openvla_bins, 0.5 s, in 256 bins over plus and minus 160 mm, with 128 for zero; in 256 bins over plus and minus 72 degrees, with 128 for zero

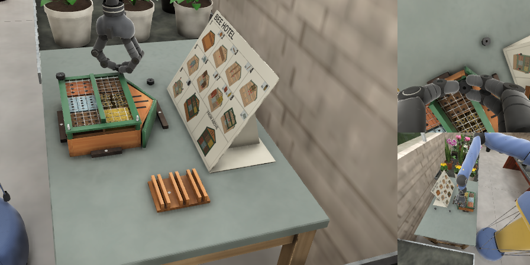R -242 -192 1326, -2 80 60, 98 14 -15, 11, tips 0 -20 159, 15 13 159, -15 15 159. Base. Camera 754, 7 -80 -60

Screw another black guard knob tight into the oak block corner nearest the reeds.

129 131 130 128 128 128 0 128 128 128 128 129 129 128 128 128 128 128 128
